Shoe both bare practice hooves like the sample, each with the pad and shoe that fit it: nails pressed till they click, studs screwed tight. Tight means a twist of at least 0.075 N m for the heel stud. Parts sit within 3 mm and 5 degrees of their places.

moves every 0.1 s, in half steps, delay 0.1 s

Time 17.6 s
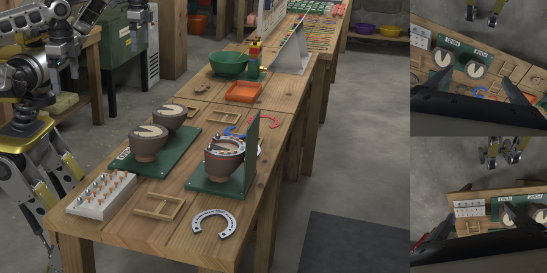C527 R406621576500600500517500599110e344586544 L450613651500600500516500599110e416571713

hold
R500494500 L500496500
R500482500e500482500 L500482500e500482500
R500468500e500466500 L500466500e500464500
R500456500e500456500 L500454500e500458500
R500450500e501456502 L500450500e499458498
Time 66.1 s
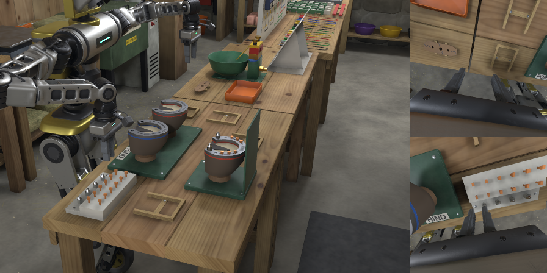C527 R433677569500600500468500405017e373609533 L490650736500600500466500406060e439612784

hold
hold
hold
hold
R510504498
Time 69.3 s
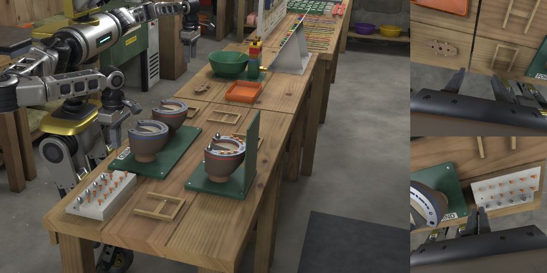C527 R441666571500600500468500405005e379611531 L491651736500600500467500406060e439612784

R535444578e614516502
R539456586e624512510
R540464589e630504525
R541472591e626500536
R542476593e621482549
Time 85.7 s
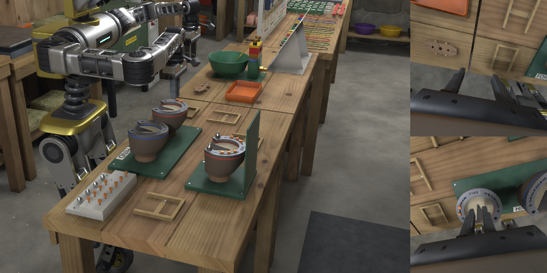C527 R477656640500600500469500405017e456607571 L491651736500600500467500406060e439612784

R452498403
R452502403
R452506403
R452508403
R452510403
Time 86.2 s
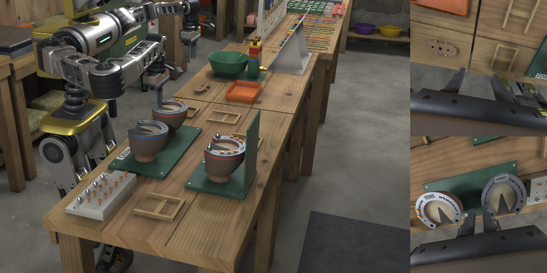C527 R465656616500600501469501405017e441609551 L491651736500600500467500406060e439612784

R452512403e396500435
R455516404e386498442
R455518404
R453522405
R453524405
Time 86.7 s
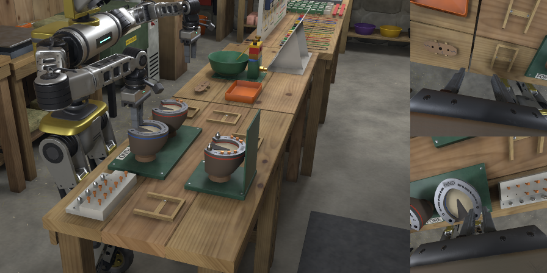C527 R451661586500600501469500405017e403610532 L491651736500600500467500406060e439612784

R454528407
R456534408
R458540411
R460548415
R465552428
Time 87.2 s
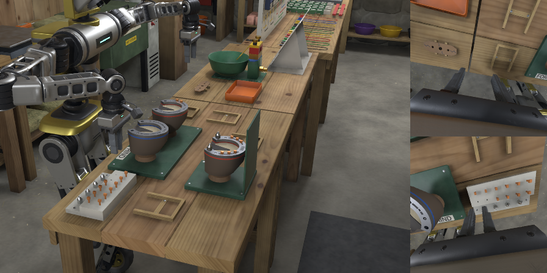C527 R439672561500600500469500405017e373609533 L491651736500600500467500406060e439612784

R475552446
R485550465
R490544482
R495534493
R499526498
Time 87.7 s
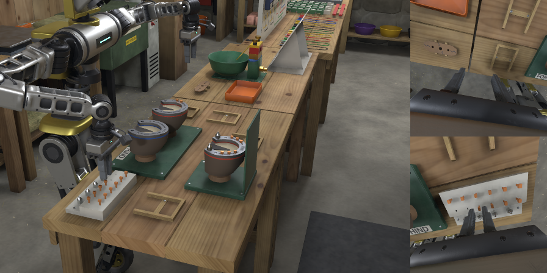C527 R434684552500600500469500405017e368608534 L491651736500600500467500406060e439612784

R501518502
R501512502
R502506499
hold
R500500500
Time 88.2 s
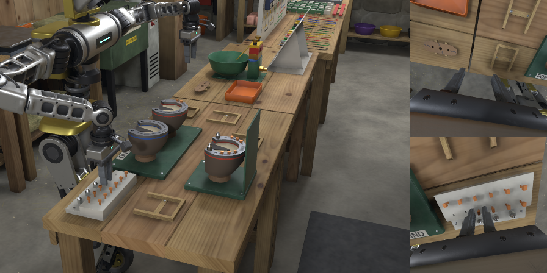C527 R435687552500600500469500405017e369609534 L491651736500600500466500406060e439612784

hold
hold
hold
R500500500500502500483
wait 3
R500494500
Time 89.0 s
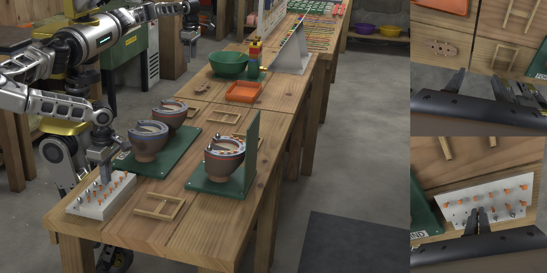C527 R435687552500600500468500405005e369609534 L491651736500600500466500406060e439612784

R500480500
R500466500
R498456501
R502442504
R507428510
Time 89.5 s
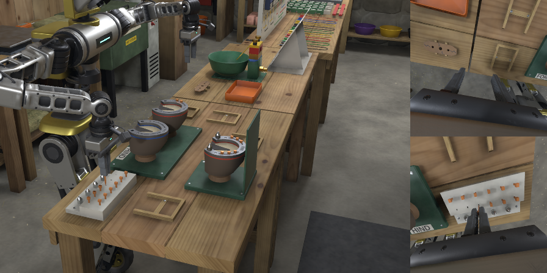C527 R435677552500600500468500405005e366607534 L491651736500600500466500406060e439612784

R516422528
R529428553
R539438570
R543450582
R545460585e606498490 Le501500502
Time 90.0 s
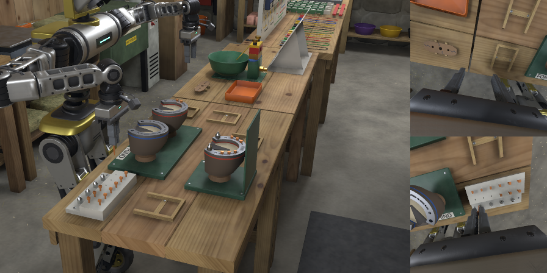C527 R443658568500600500468500405005e381609531 L491651736500600500467500406060e439612784

R548466588
R549472590
R550478592
R550480592
R548482593
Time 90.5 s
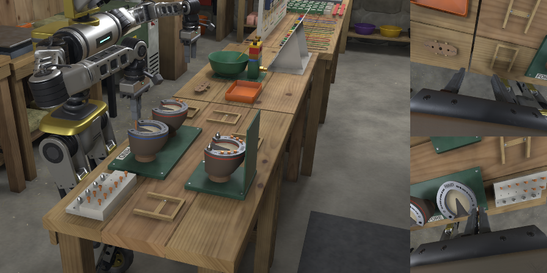C527 R455651590499600500468500405005e408608533 L491651736500600500466500406060e439612784

R550486592e606484550
R550488592
R549490594
R551492594
R550496592
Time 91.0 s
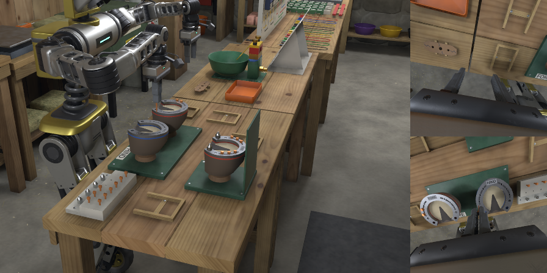C527 R470647619499600500468500405005e443603553 L491651736500600500466500406060e439612784

R550500592
R550504592501498497500
R548506593
R545510585
R539516570
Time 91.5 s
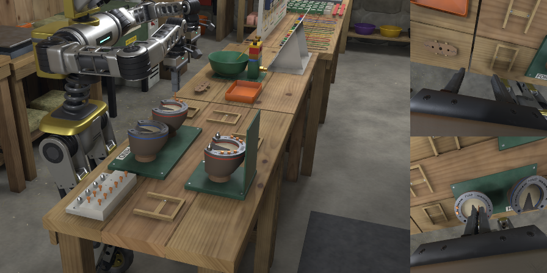C527 R482648642500600500469500405005e456603572 L491651736500600500466500406060e439612784

R528522551
R521524534
R513524521
R503520507500500500500
R500516500
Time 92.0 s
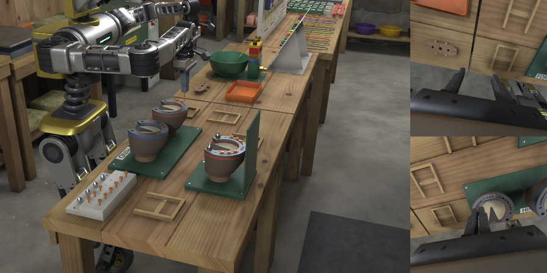C527 R488655653500600500469500405005e462605586 L491651736500600500466500406060e439612784

R500514500
R500512500
R500510500
hold
R499502498
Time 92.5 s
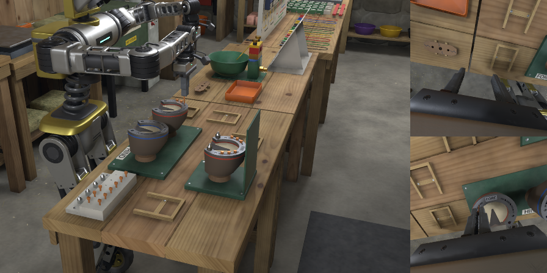C527 R488657653500600500469500405005e462607586 L491651736500600500467500406060e439612784

hold
hold
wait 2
R500510500
R500522500
R501530502
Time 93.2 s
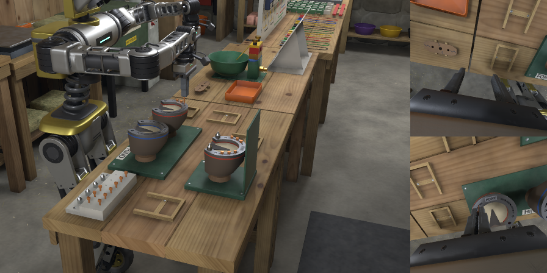C527 R488659653500600500469500405005e462608586 L491651736500600500467500406060e439612784

R501534502
R500530500
R500522500
R500514500
R500514500
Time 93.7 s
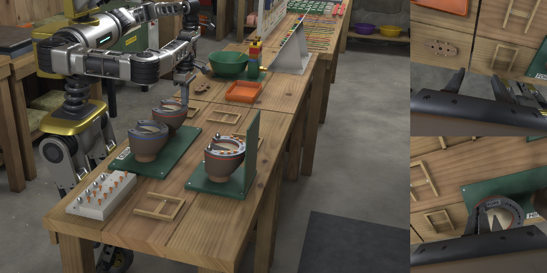C527 R488666653500600500469500405005e462611586 L491651736500600500466500406060e439612784

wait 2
R502506499
R502500499
R502498499
R502496499
R502494499
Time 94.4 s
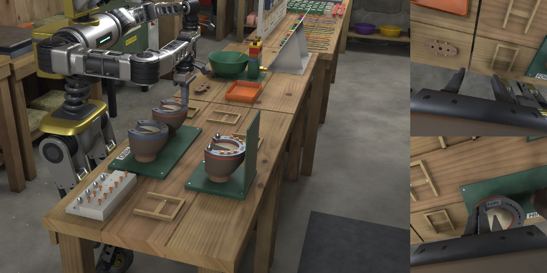C527 R488666653500600500469500405005e462611586 L491651736500600500467500406060e439612784

hold
hold
R502494499500500500512
hold
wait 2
R498494501
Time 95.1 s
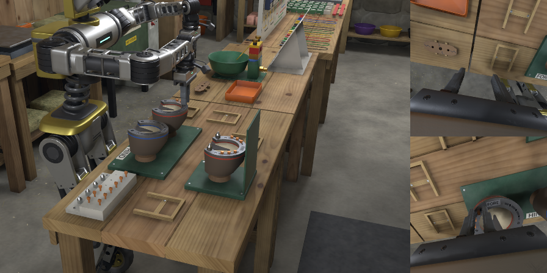C527 R489665653500600500469500405017e462611586 L491651736500600500466500406060e439612784

R498482501
R493470488
R484466468
R471472443
R459480418
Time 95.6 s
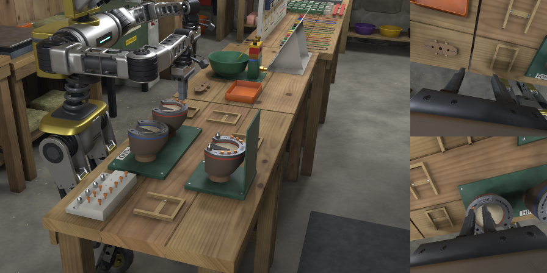C527 R486659648500600500469500405017e461608582 L491651736500600500466500406060e439612784

R450490404
R448496403
R448500403
R450504402
R450508402
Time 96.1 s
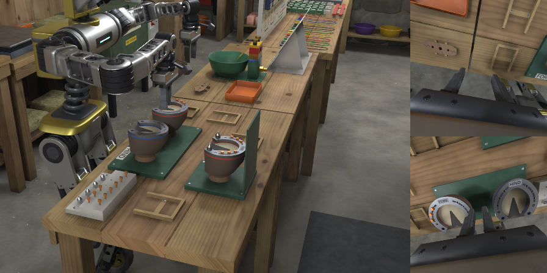C527 R472657622500600500469500405017e447607557 L491651736500600500467500406060e439612784

R448512403
R448514403
R450514404e393500441
R450516404
R450518404
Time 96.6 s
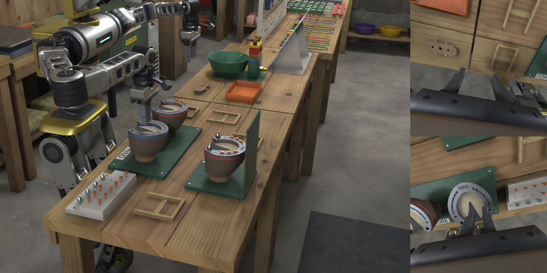C527 R457660592500600500469500405017e413609534 L491651736500600500467500406060e439612784

R450522404
R450524404
R449528406
R451530406
R452536407
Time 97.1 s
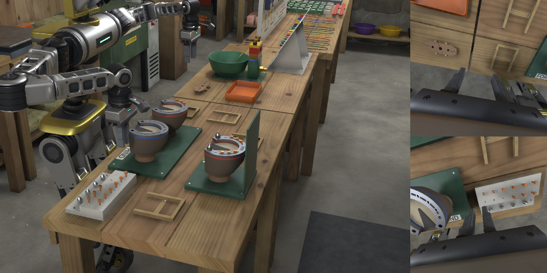C527 R444667568500600500469500405017e385610531 L491651736500600500467500406060e439612784

R454542411
R461546423
R470546439
R478546457
R487540475
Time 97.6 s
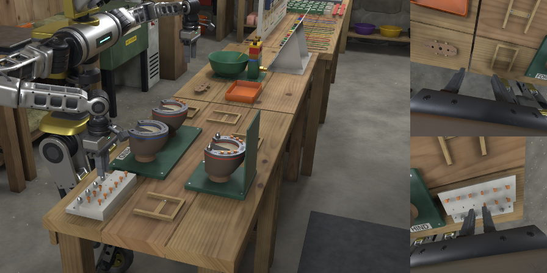C527 R433679547500600500469500405017e365607535 L491651736500600500467500406060e439612784

R493534490
R498528496
R500520500
R500512500
R500506500
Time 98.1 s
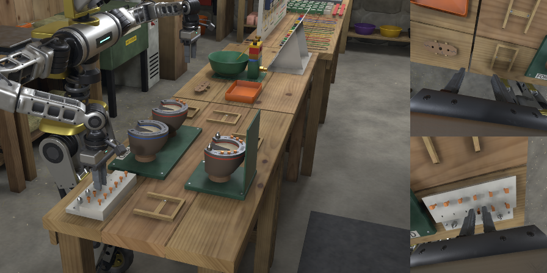C527 R432687545500600500469500405017e365607535 L491651736500600500466500406060e439612784

hold
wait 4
R500500500500500500483
hold
hold
hold
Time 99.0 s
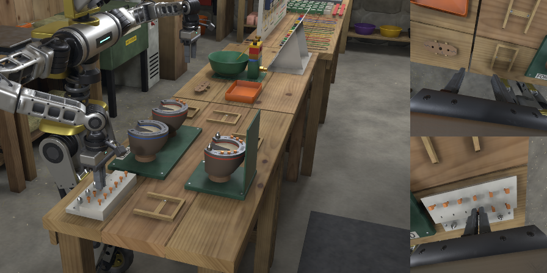C527 R432687545500600500469500405005e365607535 L491651736500600500466500406060e439612784

R500494500
R500480500
R500464500
R500452500e484504504
R503440507
R509428516
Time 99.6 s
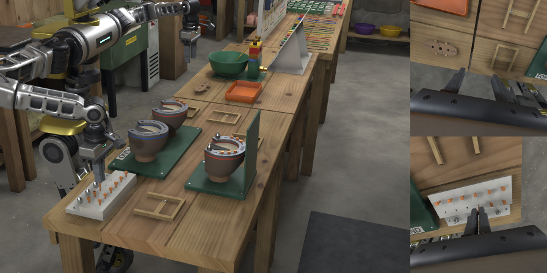C527 R432678545500600500469500405005e362607536 L491651736500600500466500406060e440613784

R517428536
R529436564
R537444582
R543454590
R544464594e601500481
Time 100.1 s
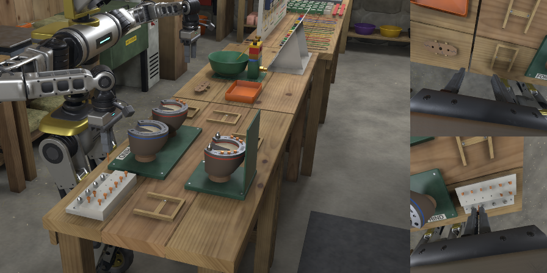C527 R439660560500600499469499405005e376609532 L491651736500600500467500406060e440613784

R543470597e611494490 Le499492503
R543474597e617494500
R546476598e625490512
R546480598
R546482598
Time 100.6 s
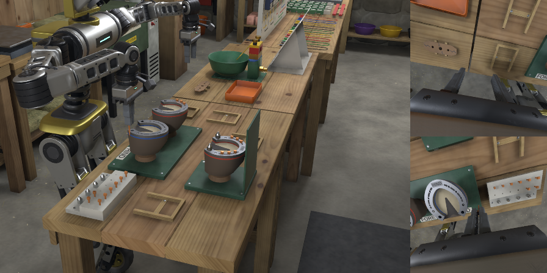C527 R452652587500600500469499405005e410606533 L491651736500600500466500406060e439612784

R547486600
R546490602
R546492602
R545496600
R542502593
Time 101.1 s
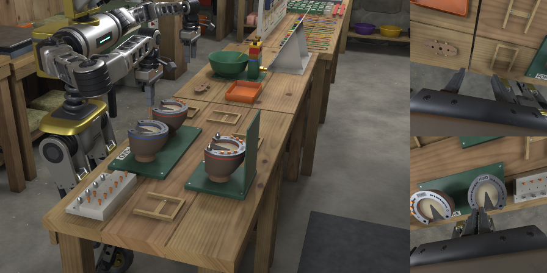C527 R465649615499600500469499405005e441604551 L491651736500600500466500406060e439612784

R536508580
R529514564
R521518545
R513520525
R505520511
